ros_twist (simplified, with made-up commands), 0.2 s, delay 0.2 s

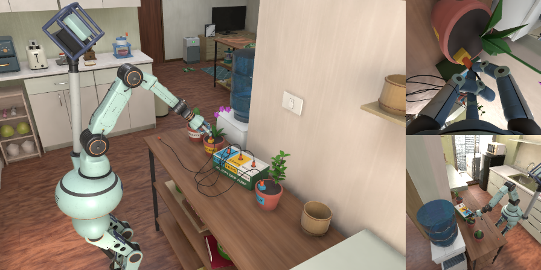R 617 -46 158, 63 -35 -70, 60 -36 72, 15, tips 0 28 100, 10 0 143, -8 -1 143. Base. Camera -181 -1401 1017, 42 77 -48, 88 -48 1

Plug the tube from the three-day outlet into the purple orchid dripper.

twist: {linear: {x: 0.000, y: 0.000, z: 0.000}, angular: {x: 0.00, y: 0.00, z: 0.00}}
gripper: {position: 0.024}
thumb: {thumb_x: 0.000, thumb_y: 0.000, thumb_z: 0.007}
index: {index_x: 0.050, index_y: 0.015, index_z: 0.016}
middle: {middle_x: -0.047, middle_y: 0.014, middle_z: 0.015}
cmd_vel: {linear: {x: 0.000, y: 0.000}, angular: {z: 0.00}}
